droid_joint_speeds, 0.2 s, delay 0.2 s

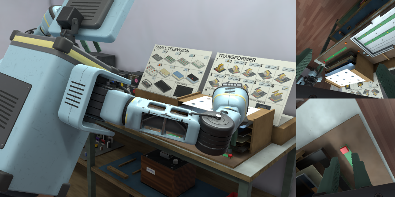R joints 97 64 -60 94 77 -93 -46, 545 -428 870, 12 0 -99, -95 30 -12, 22. L joints 145 59 -64 119 126 -93 15, 368 191 1174, 17 -45 -88, 86 50 -9, 110. Torso joints 357. Base. Camera -461 -957 1353, 69 67 -28, 70 -71 3

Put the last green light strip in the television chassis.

[0.00, 0.01, 0.01, 0.01, 0.00, 0.02, -0.35, 0.80, 0.00, 0.00, 0.00, 0.00, 0.00, 0.00, 0.00, 0.00, 0.000, 0.000, 0.000, 0.00]
